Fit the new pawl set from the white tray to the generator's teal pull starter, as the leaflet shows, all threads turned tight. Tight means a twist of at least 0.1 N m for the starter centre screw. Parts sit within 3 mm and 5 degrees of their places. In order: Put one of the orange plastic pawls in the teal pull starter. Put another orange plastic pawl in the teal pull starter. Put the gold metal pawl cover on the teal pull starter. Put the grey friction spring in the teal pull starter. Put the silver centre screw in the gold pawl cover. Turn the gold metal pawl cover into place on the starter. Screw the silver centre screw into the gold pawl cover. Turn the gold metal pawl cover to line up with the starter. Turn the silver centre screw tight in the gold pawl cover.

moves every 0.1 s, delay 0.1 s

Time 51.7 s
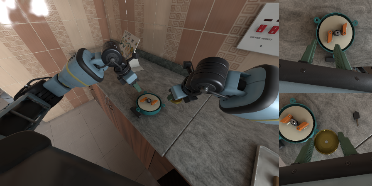C543 R540579331495585552596489527057e608550266 L496579345537590523558497419041e408560312 E517543

R453506524501499504500 L457496506501476503500
R453506523501499504500 L457496506501476502505
R460513520501499505500 L457495506502476501500
R469523516501498505500 L457496505503476500503
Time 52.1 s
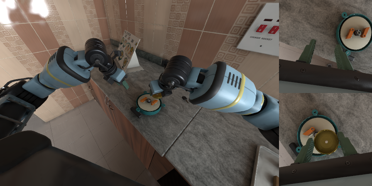C543 R520582341489585552596495528057e592553275 L477577348524590536583500445046e396558306 E517543

R482527510501498504500 L458496505504476499500
R493524504500499503500 L458495506505476499500
R499516501500500502500 L463495505505479498500
L470496504505483498500
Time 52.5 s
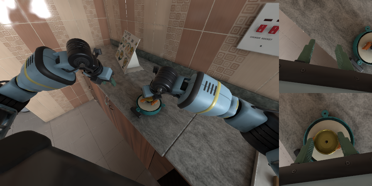C543 R515592344484584552595499530057e589559275 L460575350512587548597500476049e386556299 E517543

R500501499 L481498503503490499500
L493500501501496500500
hold
L501500500
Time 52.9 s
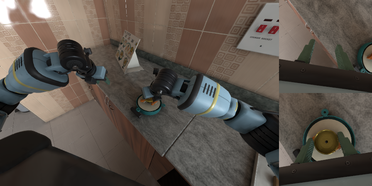C543 R515592344484584553595499530057e589559275 L455575351508585552599500486049e383556297 E517543

hold
R500501501
R501503502499501501500
R501504501
R500504500
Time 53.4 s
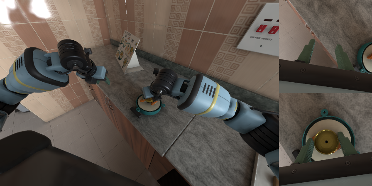C543 R516593344484584552596500529057e589560275 L455575351508585551599500486049e383556297 E517543

R500504500
R500504500
R500503500
R500503500
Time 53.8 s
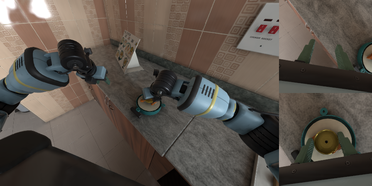C543 R516595344484584552596500529057e589561275 L455575351508585551599500486049e383556297 E517543

hold
hold
R500501500500500500510
R500501500500500500509
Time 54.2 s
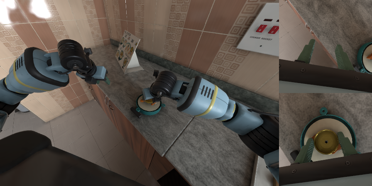C543 R516595344484584552596500529058e589561275 L455575351508585551599500486049e383556297 E517543

hold
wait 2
R500495500
R500488500
R500476500499501500500
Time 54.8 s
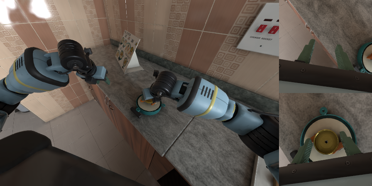C543 R516594344484584552596500529066e589560275 L455575351508585551599500486049e383556297 E517543

R500466500499503500496
R509464495499506500500
R523470489499508500500e516480496
R535479483499509500500e527487490
